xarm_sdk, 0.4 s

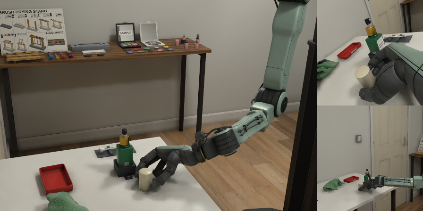R 613 314 28, 69 45 -56, 54 -84 0, 47, tips 20 22 148, 30 89 150, 7 88 149, -13 50 70. Camera 720 1358 685, -12 -92 -37, -99 12 2
arm.set_servo_cartesian([612.7, 314.1, 28.3, -179.8, -55.8, 32.9])
arm.set_gripper_position(350)
arm.move_thumb(20.4, 22.1, 148.4)
arm.move_index(29.7, 88.9, 149.9)
arm.move_middle(7.4, 88.3, 149.4)
arm.move_ring(-13.5, 50.0, 70.4)

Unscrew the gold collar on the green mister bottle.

arm.set_servo_cartesian([597.9, 298.2, 76.2, -181.5, -52.3, 32.7])
arm.set_gripper_position(487)
arm.move_thumb(19.3, 14.1, 148.4)
arm.move_index(30.7, 98.9, 149.9)
arm.move_middle(8.4, 98.3, 149.4)
arm.move_ring(-13.5, 48.6, 78.4)
